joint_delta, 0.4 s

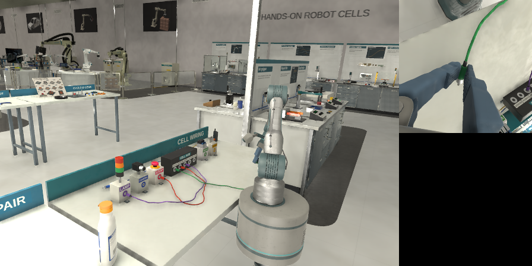R joints 79 32 106 23 56 -47, 201 -456 64, 28 26 -92, 68 62 38, 12. Torso joints 227. Base. Camera -143 1298 736, 38 -88 -27, -91 -41 4

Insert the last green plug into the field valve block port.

R399554395509576489495
